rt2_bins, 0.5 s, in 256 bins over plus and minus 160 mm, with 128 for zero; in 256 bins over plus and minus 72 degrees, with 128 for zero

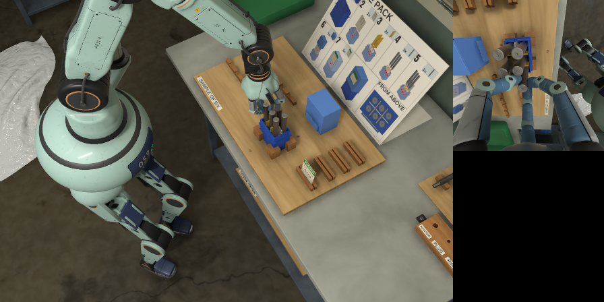R 378 168 964, 4 4 -100, -97 -23 -5, 9, tips 0 -22 146, 6 1 145, -9 2 145. Base. Camera 619 -594 2067, -22 47 -86, 94 34 -6

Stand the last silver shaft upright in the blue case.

0 127 127 124 128 129 129 255 128 120 131 133 132 130 122 134 132 128 128 128
